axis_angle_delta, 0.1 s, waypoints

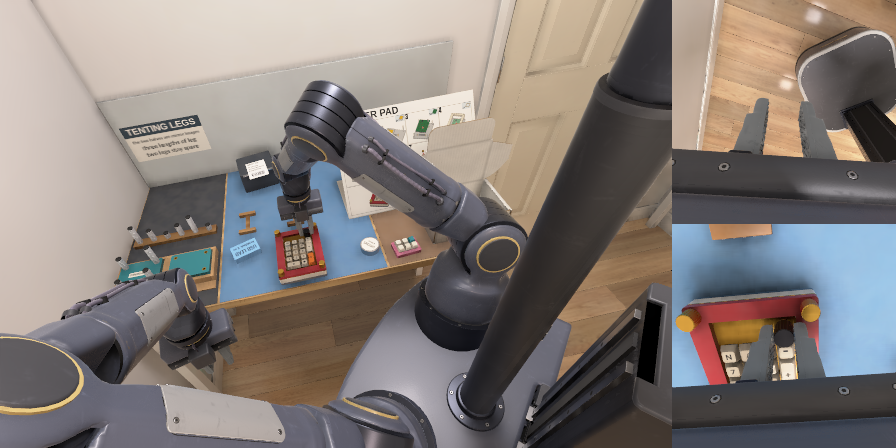R 505 -193 906, 0 0 -100, -69 -73 0, 17. L 383 201 974, 0 0 -100, -50 -87 0, 27. Base. Camera 0 252 1590, 46 -53 -71, -81 -58 -10

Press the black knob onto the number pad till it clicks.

right position: 0.0 0.0 0.2; rotation: 0.90 -0.35 -0.27 0.2; gripper: 0.9
left position: -0.1 0.0 0.0; rotation: 0.06 -0.39 -0.92 0.6
base: 0.1 0.0 0.0
